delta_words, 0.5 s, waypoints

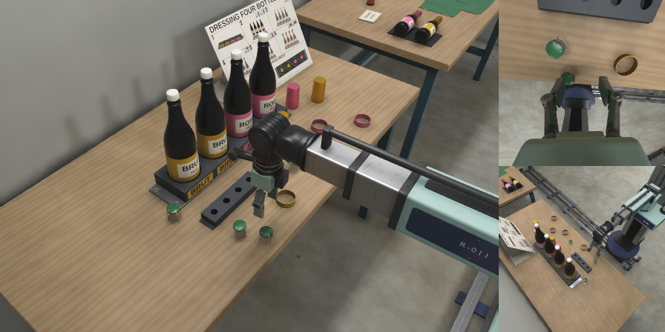R 39 811 694, -1 100 1, 51 -1 86, 58. Camera 911, 0 70 71, 100 0 0

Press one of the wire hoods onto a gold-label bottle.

R right 1 down 22 near 39 tipnear 1 ccw 4 tipright 1
